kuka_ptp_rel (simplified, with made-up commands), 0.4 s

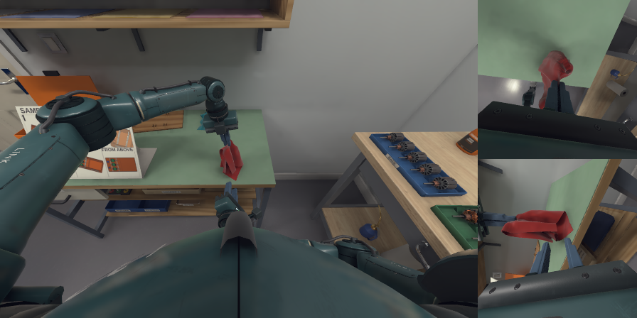R joints 24 11 -84 97 -50 -82 149, 422 27 65, 97 1 -26, -22 -51 -83, 29. L joints 85 15 -93 64 94 -77 48, 563 45 166, 0 -16 -99, 0 -99 16, 2. Torso joints 471. Base. Head 0 48. Camera 108 0 577, 67 0 -74, 0 -100 0

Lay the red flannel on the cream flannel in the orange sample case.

R: PTP_REL {A1 -0.18, A2 -0.42, A3 -0.11, A4 -0.77, A5 -0.75, A6 0.05, A7 1.09}
L: GRIP(0.0)
